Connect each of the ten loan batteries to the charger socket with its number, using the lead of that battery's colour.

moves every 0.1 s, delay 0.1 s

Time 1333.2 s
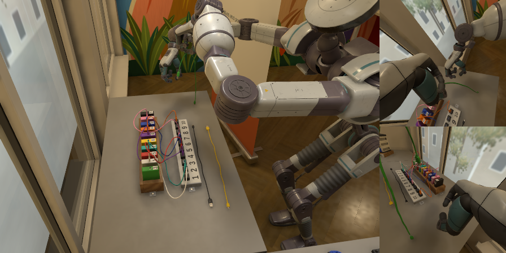C538 R479686582524592470428496431010t524537633i526579635m508555592e583647667 L496632557500600500581500441000t524451634i528435636m509445579e535616434

L492472497
L491477497
R500500497 L491476498
R501500493 L492477498
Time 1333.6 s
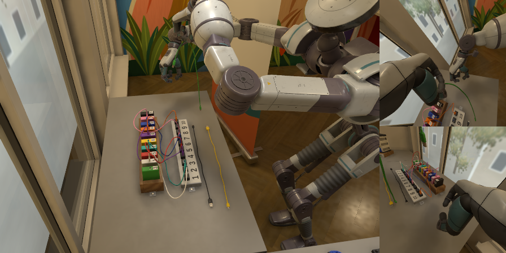C538 R479686581524592470428496431010t524537633i526579635m508555592e583647667 L493620556500600500580500441000t524451634i528435636m509445579e535610436

R502500491 L491478497
R501500490 L491479496
R501500490 L491480497
R501500491 L491481498
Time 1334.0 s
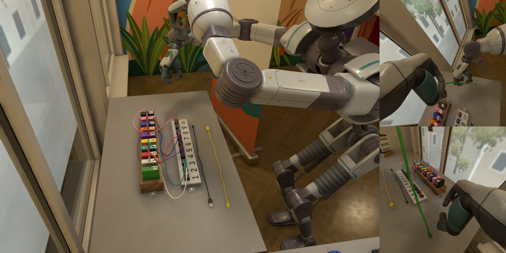C538 R480686578524592470428496431010t524537633i526579635m508555592e582648666 L489611555500600500581500441000t524451634i528435636m509445579e536605438

R501500492 L492482498e502486504
R501500493 L492483498500500501500
L494488498
R500500498
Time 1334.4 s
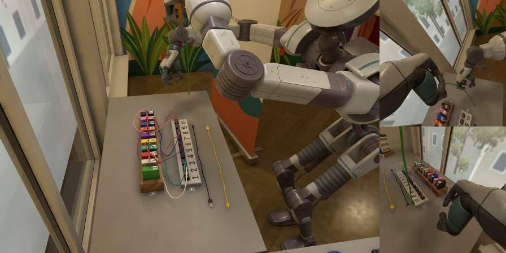C538 R480686574524592470428496431010t524537633i526579635m508555592e581648666 L486603554500600500581500441000t524451634i528435636m509445579e536600439

hold
R500500500
hold
hold
